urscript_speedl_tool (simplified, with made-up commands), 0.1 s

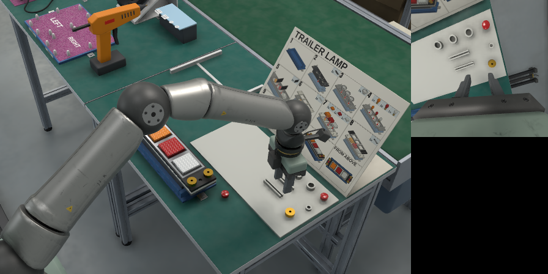R 205 991 841, 1 100 0, 35 0 -94, 40. Base. Camera 1089, 1 70 71, 100 -1 0

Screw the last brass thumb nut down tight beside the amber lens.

speedl(in_tool([0.000, 0.000, 0.000, 0.00, 0.00, 0.00]), a=5)
rq_move(163)
set_base([0.001, -0.169, -0.01])
